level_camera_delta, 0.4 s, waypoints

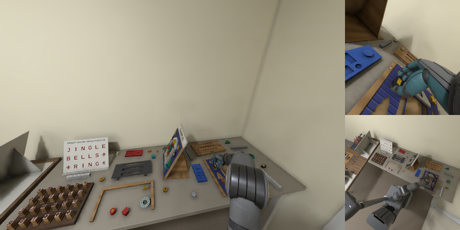R 280 596 563, -12 99 10, -17 -12 98, 24, tips 12 22 104, 21 59 105, 4 58 105. Base. Camera 635, 0 39 92, 100 0 0

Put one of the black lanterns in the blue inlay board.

R501509499497502498485t501517495i498491498m500491497 B500500500
